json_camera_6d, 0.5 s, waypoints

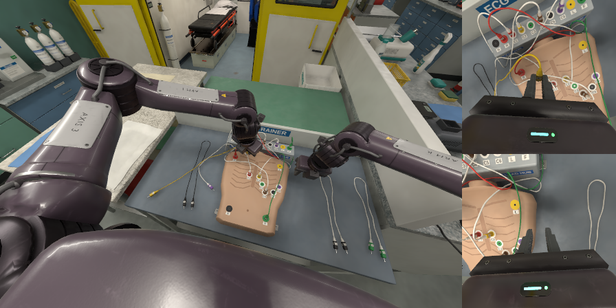R 292 83 646, -4 40 92, 97 23 -6, 26. L 74 -15 662, 15 31 94, 73 61 -32, 12. Base. Camera 717, 0 -60 -80
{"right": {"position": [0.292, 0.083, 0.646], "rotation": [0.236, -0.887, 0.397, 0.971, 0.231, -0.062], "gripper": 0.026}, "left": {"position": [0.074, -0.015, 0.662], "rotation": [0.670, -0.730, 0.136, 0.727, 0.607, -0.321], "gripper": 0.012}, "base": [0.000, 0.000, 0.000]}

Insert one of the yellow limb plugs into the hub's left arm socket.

{"right": {"position": [0.391, 0.164, 0.607], "rotation": [0.305, -0.732, 0.609, 0.948, 0.295, -0.119], "gripper": 0.026}, "left": {"position": [0.208, -0.006, 0.651], "rotation": [0.533, -0.841, -0.087, 0.790, 0.532, -0.305], "gripper": 0.000}, "base": [0.000, 0.000, 0.000]}
